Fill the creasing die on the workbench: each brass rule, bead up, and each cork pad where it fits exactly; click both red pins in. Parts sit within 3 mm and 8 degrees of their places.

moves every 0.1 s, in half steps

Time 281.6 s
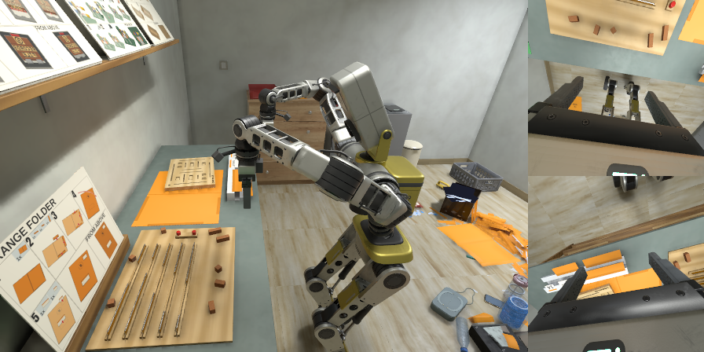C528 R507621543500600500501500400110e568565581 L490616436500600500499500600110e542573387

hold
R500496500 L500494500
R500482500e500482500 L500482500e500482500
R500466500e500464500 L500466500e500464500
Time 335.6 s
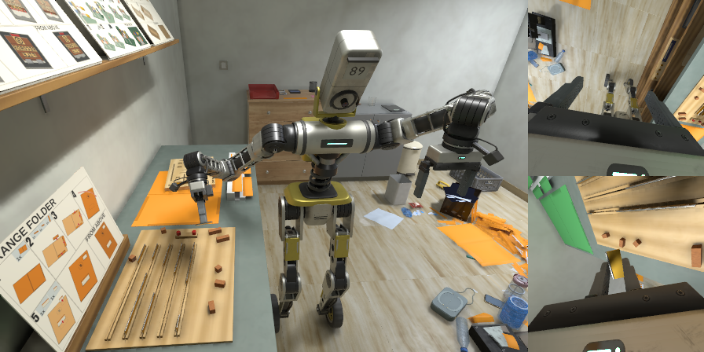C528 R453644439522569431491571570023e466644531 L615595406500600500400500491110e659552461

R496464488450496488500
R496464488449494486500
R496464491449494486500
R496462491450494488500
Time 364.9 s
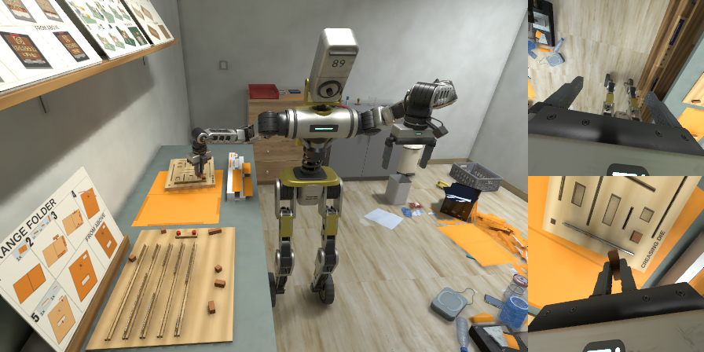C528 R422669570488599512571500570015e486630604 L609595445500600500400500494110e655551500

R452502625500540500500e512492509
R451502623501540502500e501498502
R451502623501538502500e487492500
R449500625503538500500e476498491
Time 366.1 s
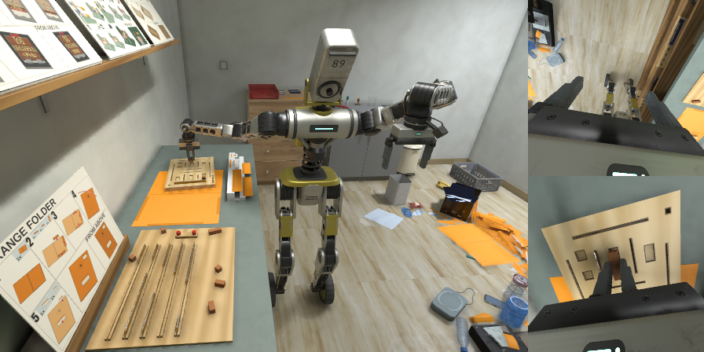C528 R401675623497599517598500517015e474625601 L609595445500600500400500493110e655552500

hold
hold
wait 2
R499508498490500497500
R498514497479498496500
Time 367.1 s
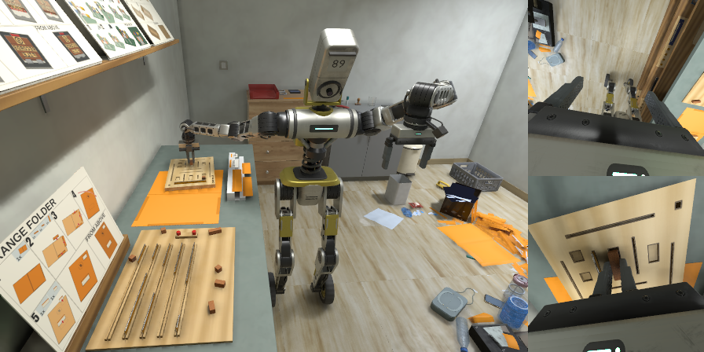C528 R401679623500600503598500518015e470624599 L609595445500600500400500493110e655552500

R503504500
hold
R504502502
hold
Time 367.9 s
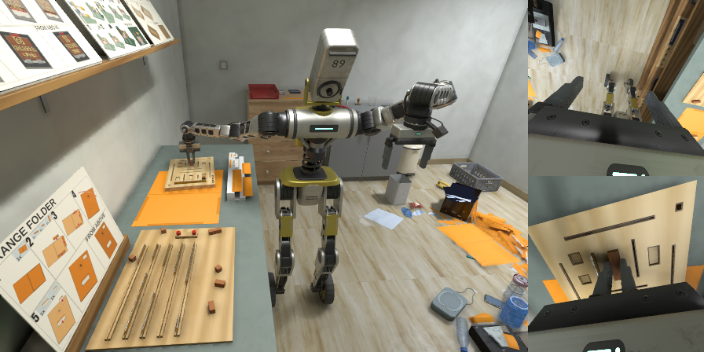C528 R401680624499600506598500518015e471625600 L609595445500600500400500493110e655552500

R500508497515500503500
hold
hold
hold
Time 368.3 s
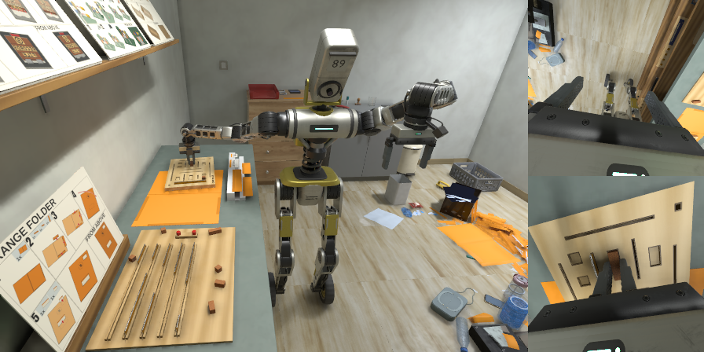C528 R401682623497599516598500518015e473626600 L609595445500600500400500493110e655552500

R500502500500500500510
R500502500500500500508
hold
hold
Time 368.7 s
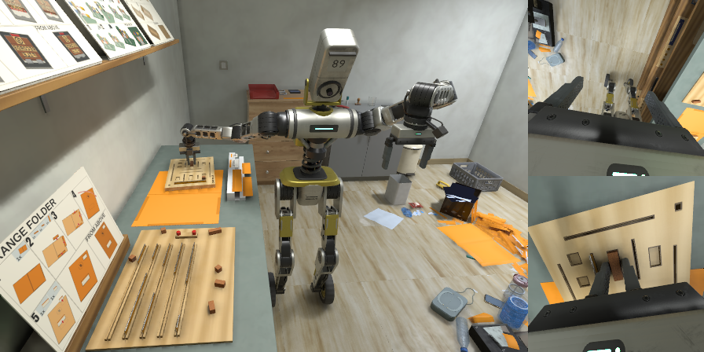C528 R401682623497599516598500518023e473626600 L609595445500600500400500493110e655552500

R498486497
R498462494500498500500e500492503
R499448473501484502500e509494508
R501450436503464500500e519504508
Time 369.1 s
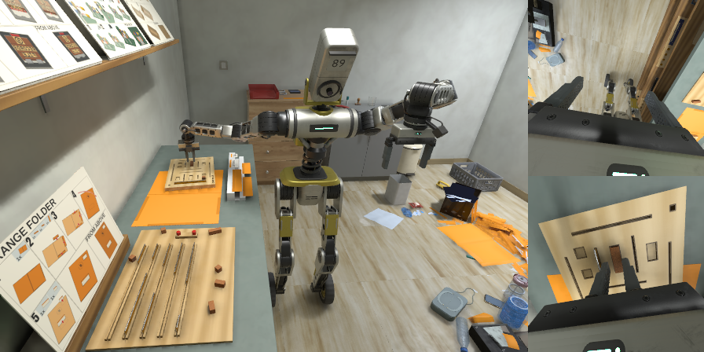C528 R401675621496599516597500522023e474625601 L609595445500600500400500493110e655551500

R501464403506448501500e518526497
R499482387507440502500e514534489
R497494381505438504500e510526490
R499500377505440504500e504516492
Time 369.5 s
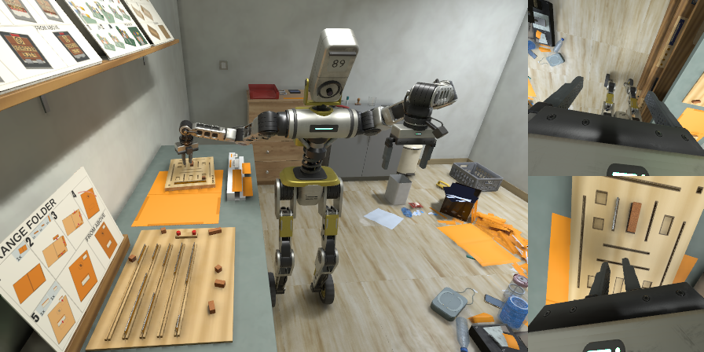C528 R401670598487598517580500560023e478630600 L609595445500600500400500493110e655552500

R501502376505440504496e497512490
R498500376504438505500e490510487
R498500376502438506496
R498500376502440506500
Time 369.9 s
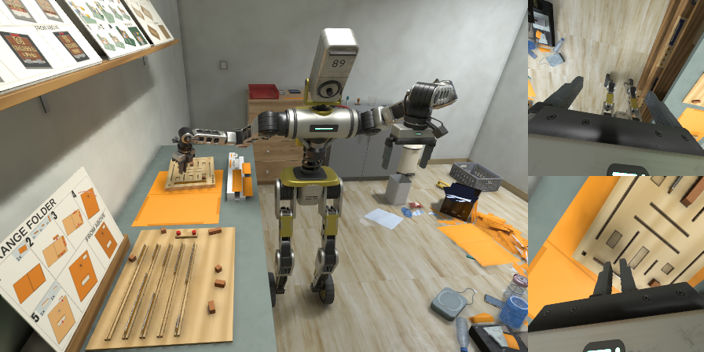C528 R400670575478597514551500586014e476633597 L609595445500600500400500493110e655551500

R500500374500440507500
R500500374500440507500
R502500375499438506500e469518463
R501500373498438507500e469526453
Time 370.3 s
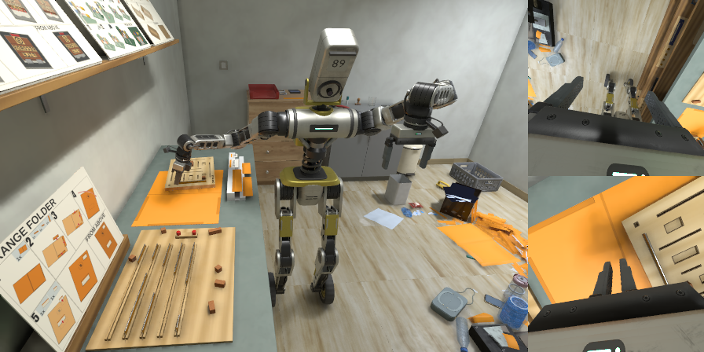C528 R400670545469595501502499600014e469634592 L609595445500600500400500493110e655551500

R501498373498440507500e464514457
R502498375498440507500e458500459
R504500374496440508500
R504500374495440506500
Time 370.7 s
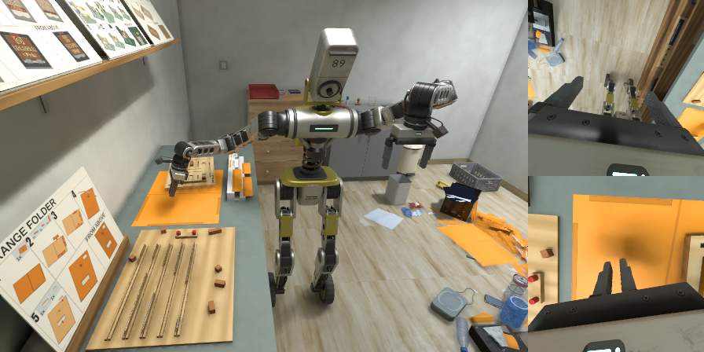C528 R401670518467593485458500591014e461635583 L609595445500600500400500493110e655551500

R504498374495440506500
R504498374494440505500
R507500374494440505500
R507498374494440505500
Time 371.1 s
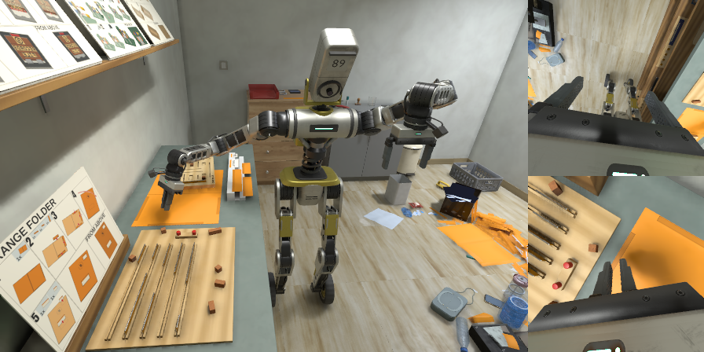C528 R402670490474591468423500564014e450632571 L609595445500600500400500493110e655551500

R508498373492438503500
R510498374491438502500
R509502377491440502500
R510508381491442502500
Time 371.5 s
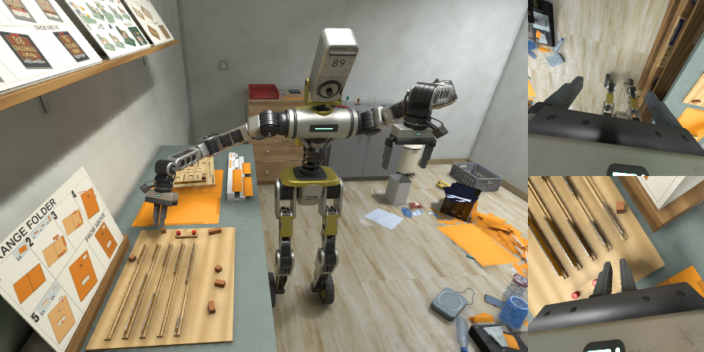C528 R404670463490589455403500523014e441625553 L609595445500600500400500493110e655551500

R507514401493450500500
R505522434493464500500
R500524464494478499500
R500518487e501500482
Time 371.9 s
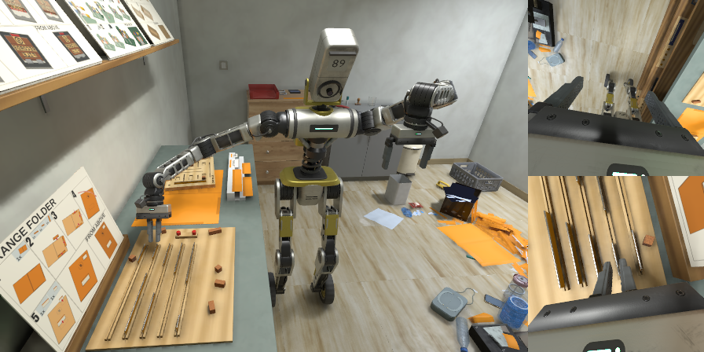C528 R405674448503587451400500495014e439621538 L609595445500600500400500493110e655551500

R500510497
hold
hold
R500502500
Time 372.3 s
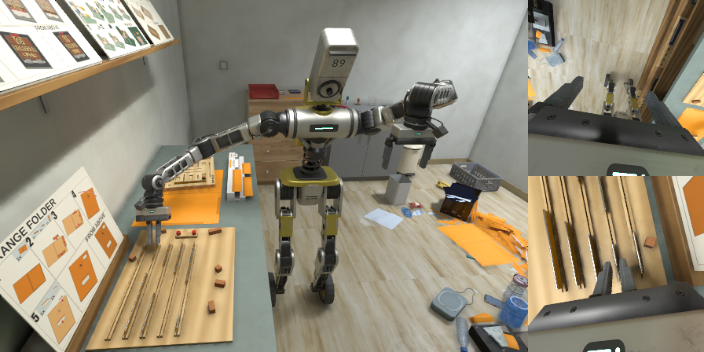C528 R405675448503587450400500494014e439620538 L609595445500600500400500493110e655551500

hold
hold
hold
R503508488
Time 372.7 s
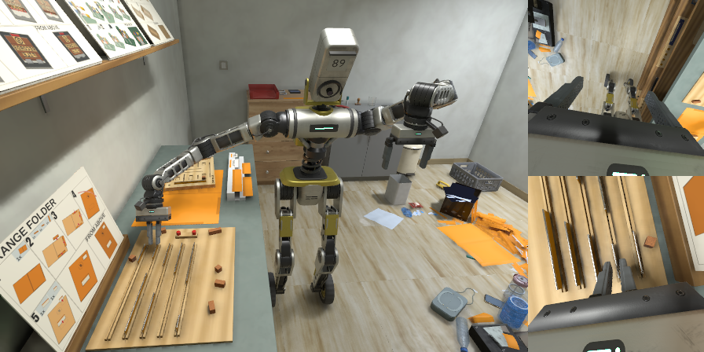C528 R405676448503587450400500494014e439621538 L609595445500600500400500493110e655551500

R506516478
R504524482
R500528493
R500520500
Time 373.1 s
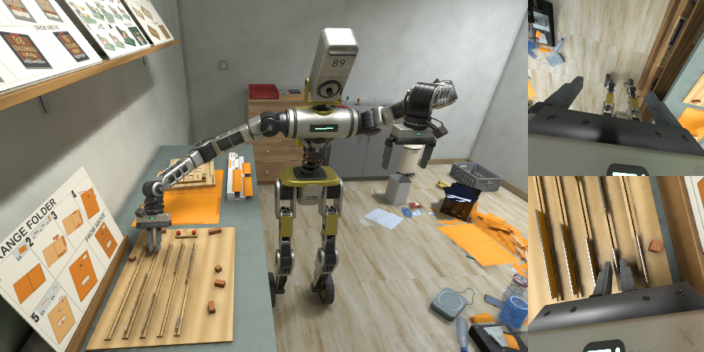C528 R406680445503587450400501494014e440623534 L609595445500600500400500493110e655551500

R500508500
hold
R500500500
hold
R500500500500498500485
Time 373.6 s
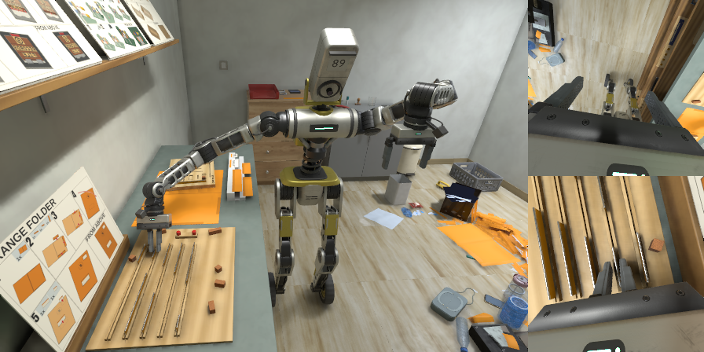C528 R406681445503587450400500494014e440624533 L609595445500600500400500493110e655551500

hold
hold
hold
hold
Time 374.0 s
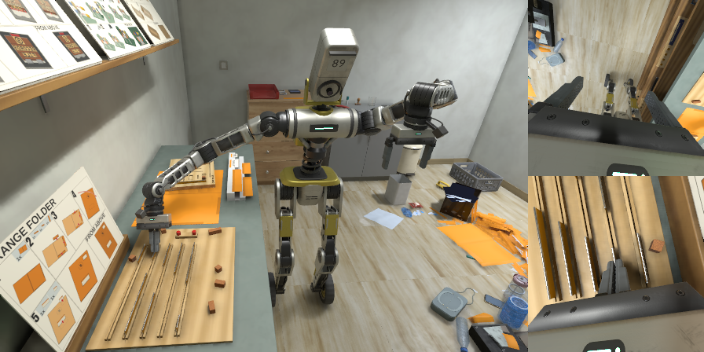C528 R406681445504587450400500493003e440624533 L609595445500600500400500493110e655551500

hold
hold
hold
R500474503
R499450506500504500500
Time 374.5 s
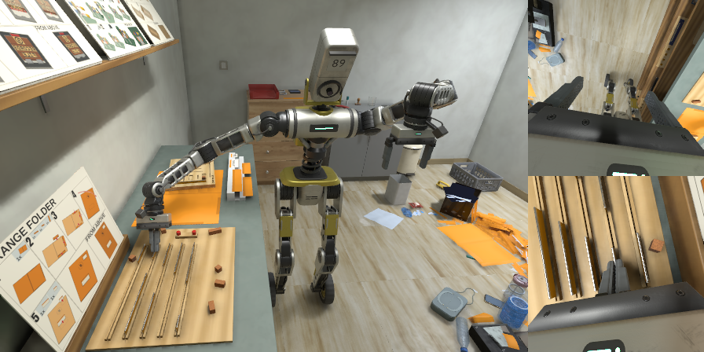C528 R406680445504587450400500494002e440623534 L609595445500600500400500493110e655551500

R498442524500516500500e489484541
R494450545500528500500e496502561
R488456560500536500500e504510570
R484468585500546500500e516524583
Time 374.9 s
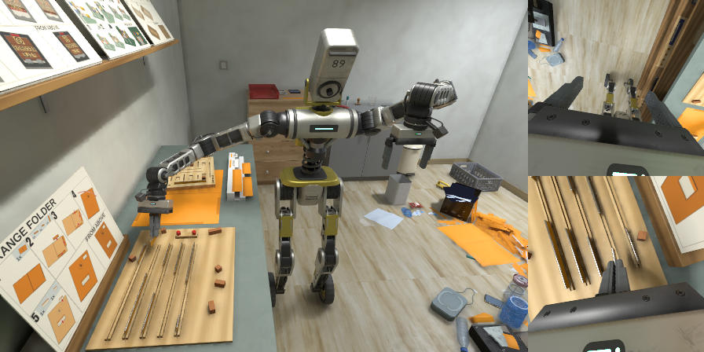C528 R404668453494586450401500511002e439621545 L609595445500600500400500493110e655552500

R481484613500556500500e530540595
R477494628500562500500
R477498631500564500500
R480500631502564499500
